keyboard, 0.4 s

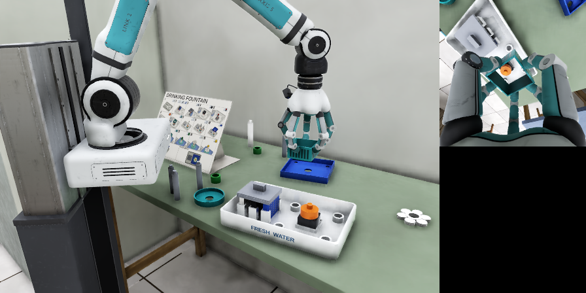R 214 296 816, -1 100 1, 85 1 -53, 60, tips 0 -43 146, 37 -13 145, 18 30 144, -17 30 144, -37 -13 145. Base. Camera 506, -1 34 94, 100 4 0

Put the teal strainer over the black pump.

> d2 f35 s66 x15 middle 2 -1 1 ring -1 0 1
